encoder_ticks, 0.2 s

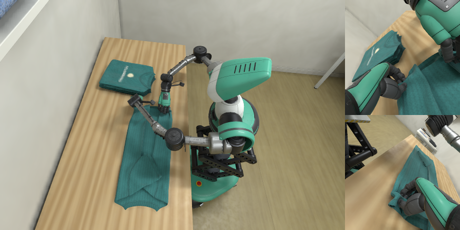R joints 89 72 -82 124 108 -59 -45, 401 -144 17, -1 0 -100, 1 100 0, 2, tips 15 41 122, 20 58 125, 4 59 125, -13 55 122, -27 56 109. L joints 95 2 -83 54 104 -61 -44, 578 -146 18, 0 -1 -100, 0 100 -1, 0, tips 17 -45 121, 22 -60 126, 4 -59 125, -13 -55 122, -27 -56 109. Torso joints 154. Base. Camera 474 763 1134, -8 -61 -79, -99 -1 11
3056,2867,1110,3461,3277,1381,1533,2,15,41,122,20,58,125,4,59,125,-13,55,122,-27,56,109,3126,2071,1103,2668,3233,1354,1542,0,17,-45,121,22,-60,126,4,-59,125,-13,-55,122,-27,-56,109,154,0,0,2048

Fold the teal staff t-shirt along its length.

3053,2863,1106,3457,3273,1382,1532,0,18,62,113,20,44,120,4,51,122,-13,53,122,-27,56,109,3124,2067,1100,2661,3232,1351,1538,0,18,-61,113,20,-44,120,4,-51,122,-13,-54,122,-27,-55,109,154,0,0,2048
